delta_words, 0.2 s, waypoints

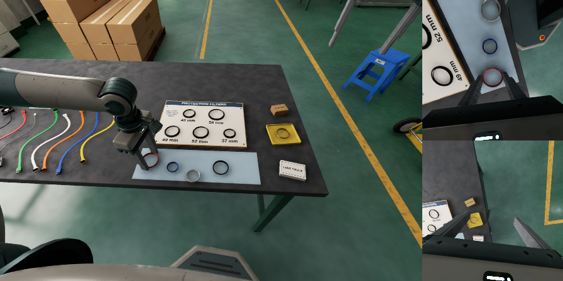R 441 242 558, 0 100 0, 94 0 -34, 128. L -212 520 335, 0 100 0, -25 0 -97, 59. Camera 1338, 0 78 62, 100 0 0

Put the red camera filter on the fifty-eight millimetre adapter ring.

R right 0 L right 4 up 12 away 3 close 4
